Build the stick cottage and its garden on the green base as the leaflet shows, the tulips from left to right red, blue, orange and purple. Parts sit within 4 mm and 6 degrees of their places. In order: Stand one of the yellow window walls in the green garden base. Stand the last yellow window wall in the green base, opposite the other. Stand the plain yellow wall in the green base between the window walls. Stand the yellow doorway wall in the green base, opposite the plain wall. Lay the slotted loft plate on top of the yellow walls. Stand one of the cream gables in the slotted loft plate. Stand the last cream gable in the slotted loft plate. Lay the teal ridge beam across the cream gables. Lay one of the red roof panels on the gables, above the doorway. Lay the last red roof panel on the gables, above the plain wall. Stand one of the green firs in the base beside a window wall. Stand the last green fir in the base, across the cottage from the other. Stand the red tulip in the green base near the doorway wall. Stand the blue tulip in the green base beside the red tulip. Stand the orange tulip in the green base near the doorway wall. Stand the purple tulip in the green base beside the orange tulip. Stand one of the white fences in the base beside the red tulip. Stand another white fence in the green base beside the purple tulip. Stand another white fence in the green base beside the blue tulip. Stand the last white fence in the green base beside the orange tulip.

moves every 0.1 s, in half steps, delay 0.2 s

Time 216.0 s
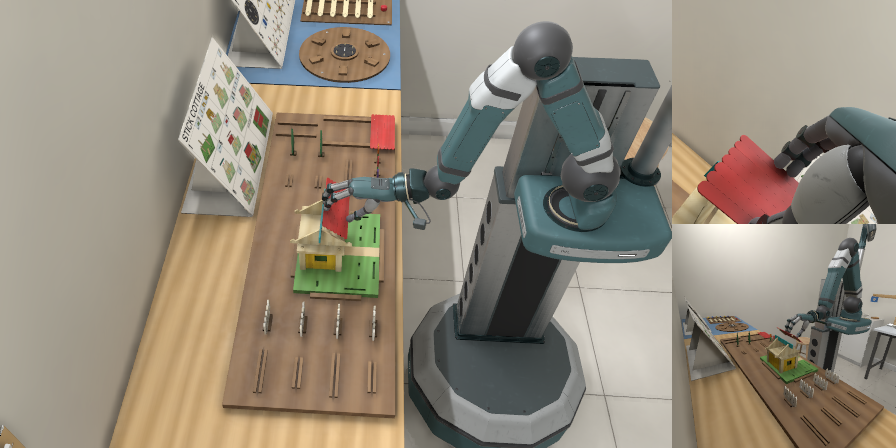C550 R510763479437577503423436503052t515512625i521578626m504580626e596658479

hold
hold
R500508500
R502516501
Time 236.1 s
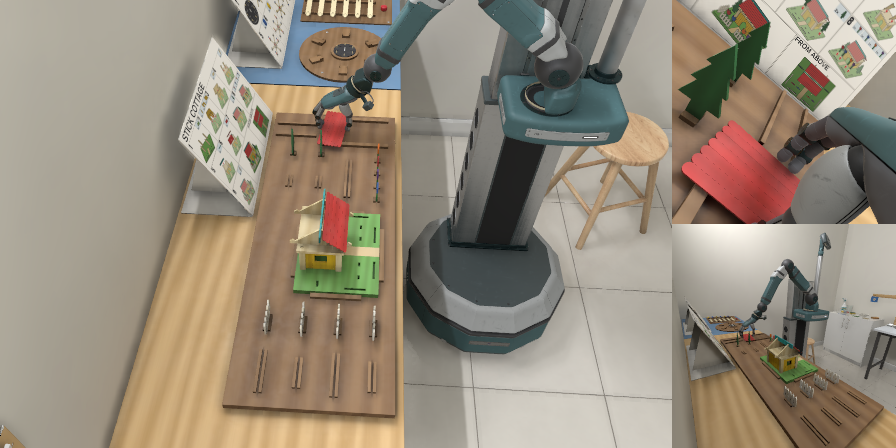C550 R508801596500600501402500519062t515508624i521586626m504584625e583674585

Rt500504500i500496500m500495500
Rt500504500i500495500m500495500
Rt500499500i500495500m501500500
Ri500495500
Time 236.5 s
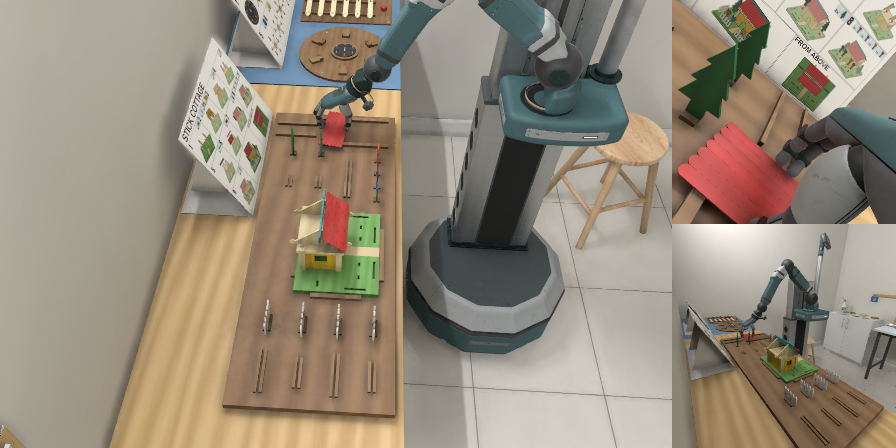C550 R508801596500600501402500519054t515511624i521581626m504580625e583674585

Ri500494500
Ri500494500m499500500
Rt500504500i500497499m499499500
Rt500510500i500495499m500497500
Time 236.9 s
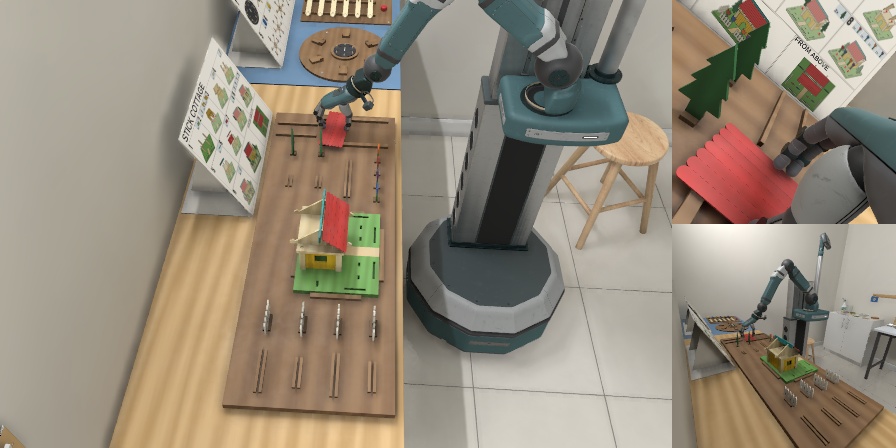C550 R508801596500600501402499519053t515510624i521576626m505580625e583674585

Rt501515499i499492498m500496499
Rt501515498m500496499
hold
hold
R500498500t501515499
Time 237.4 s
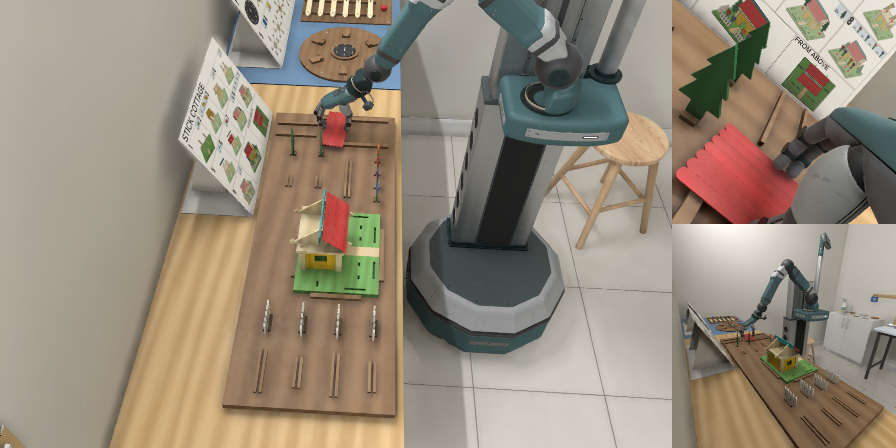C550 R508801596500600501402500519052t515510624i521576625m504579625e583674585

R500494500
R500490500
R500482500
R500464500
R498444499
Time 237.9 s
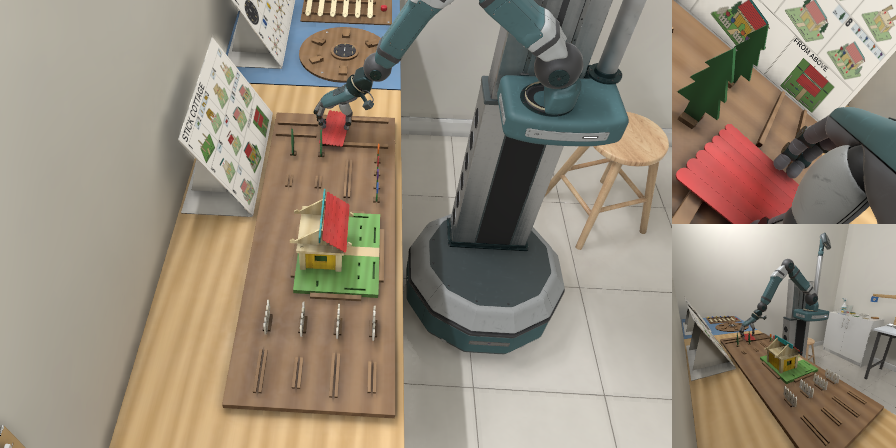C550 R508800596500600501402500519052t514510624i521576625m504579625e584673585

R498422496499500497500
R494412491498498492500
R485424483496496481500
R478448475494494469500
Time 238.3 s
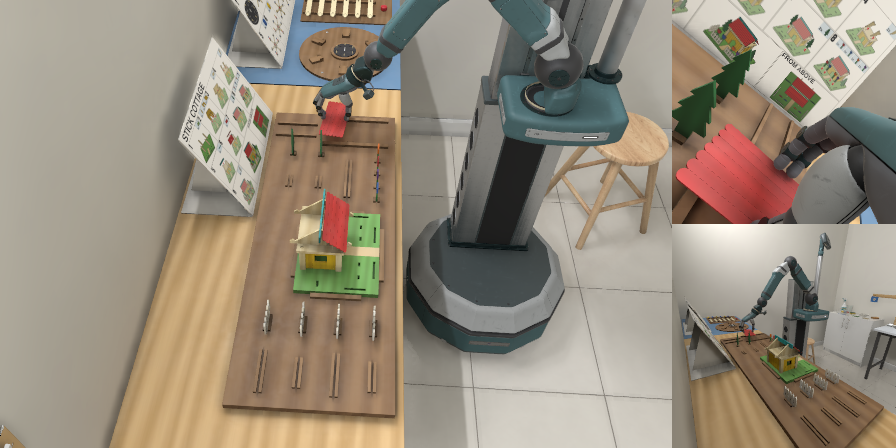C550 R507789596500600500402500519052t514511624i521576625m504579625e590667583

R474466470493494464500
R473472469495494465500
R474472468495494465500
R475474466495494465500
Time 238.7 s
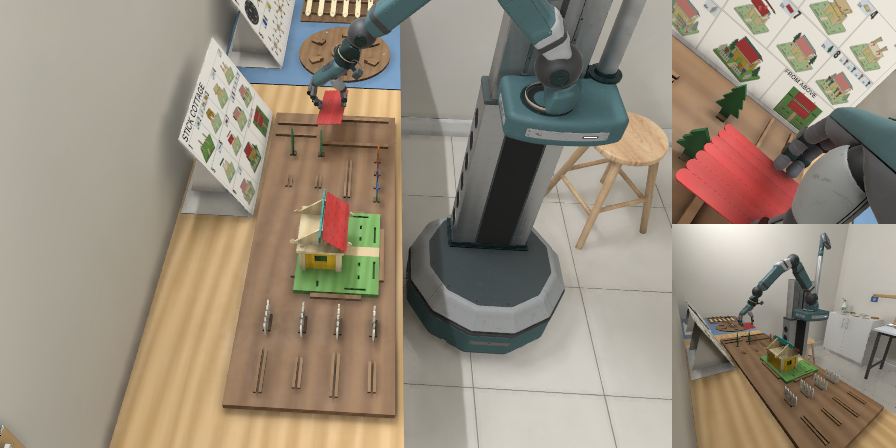C550 R504777592519598497403519516052t514511624i521576625m504579625e592665581

R474476468496494463500
R475476469496492463500
R475476469498492464500
R478478468498494467500
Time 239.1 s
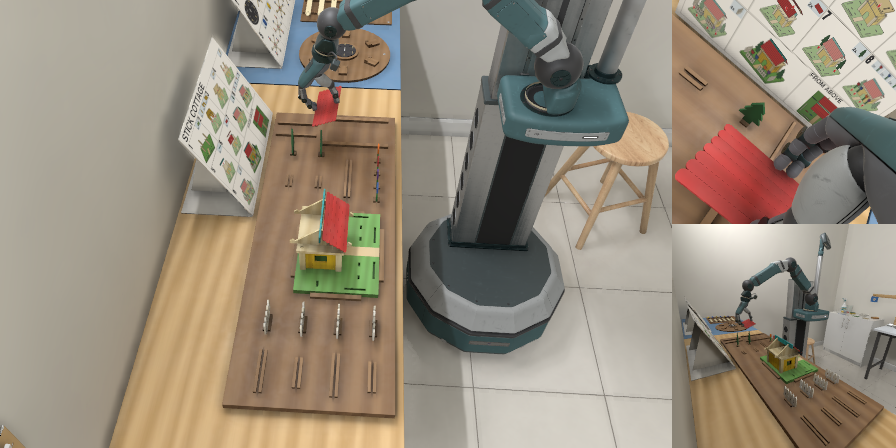C550 R500771585543590495410543510052t514511625i521576625m504579625e583673579

R487486479497498479500
hold
hold
hold
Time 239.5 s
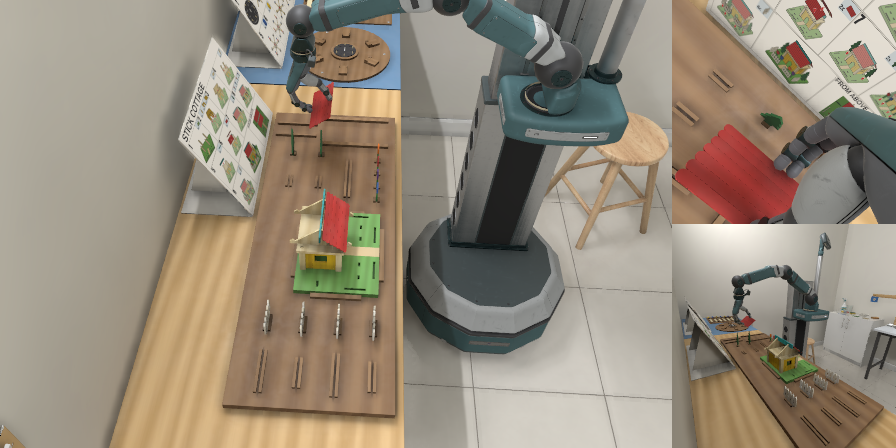C550 R496766579561579496421561506052t514511625i521576625m504579625e573686577

hold
B505500500
R500498500 B515500500
B526500501
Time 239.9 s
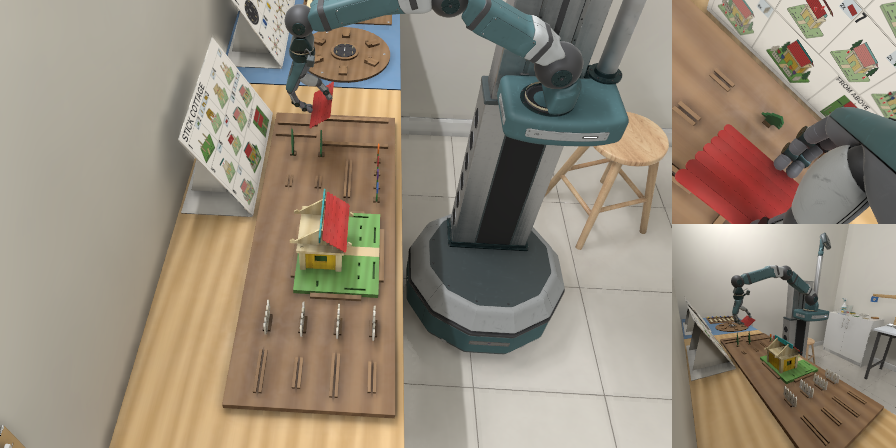C550 R496766579562579495422562506052t514511625i521576625m504579625e573686577

B536500501
B545500501
B553500501
B560500502
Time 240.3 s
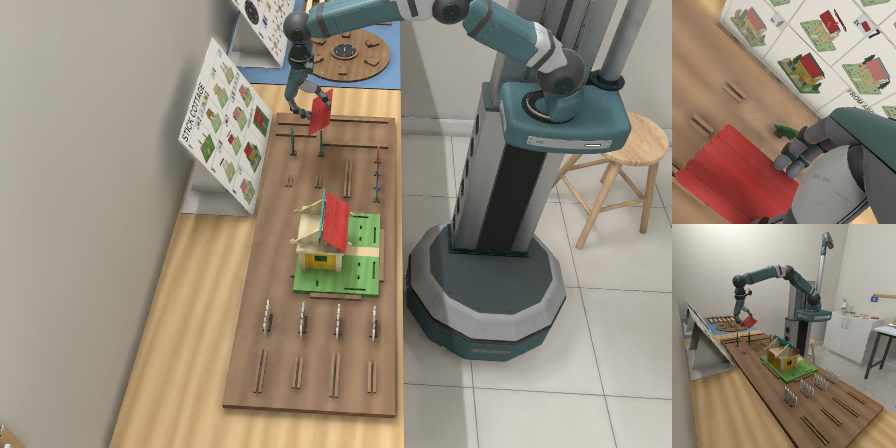C550 R496766570562579495422562506052t514511625i521576625m504579625e573686568

B566500502
B569500502
B571500501
B571500501
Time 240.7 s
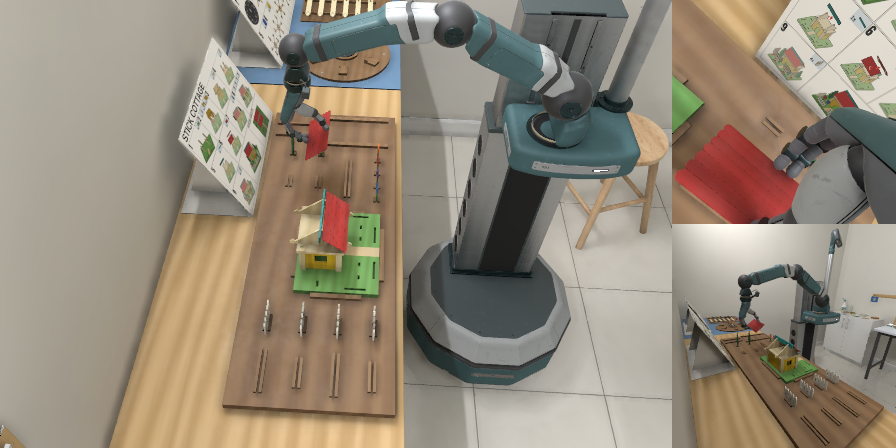C550 R494766549562579496422562506052t514511625i521576625m504579625e571686543

B570500501
B566500502
B561500502
B554500501
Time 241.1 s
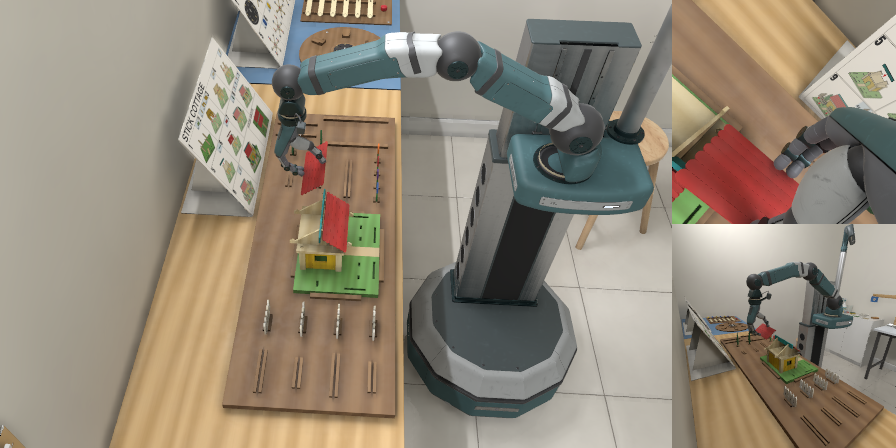C550 R492766515562579496422562505052t514511625i521576625m504579625e569686514

B547500501
B537500501
B527500501
B516500500
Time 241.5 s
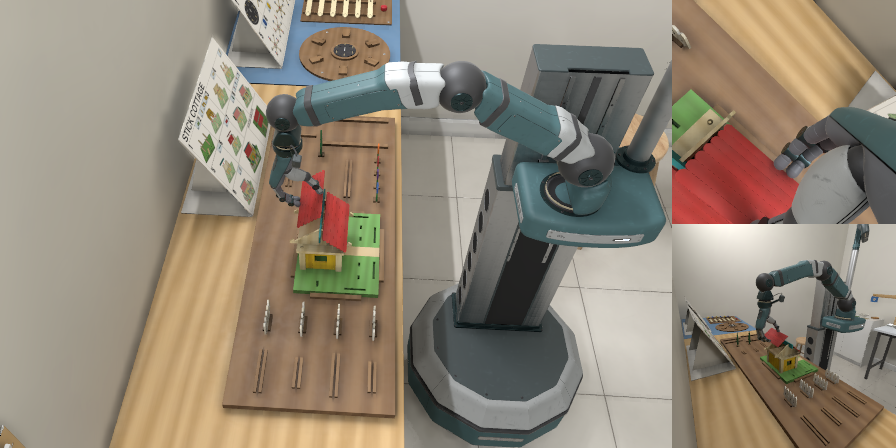C550 R491766491562579496422562505052t514511625i521576625m504579625e568686490

hold
hold
hold
hold
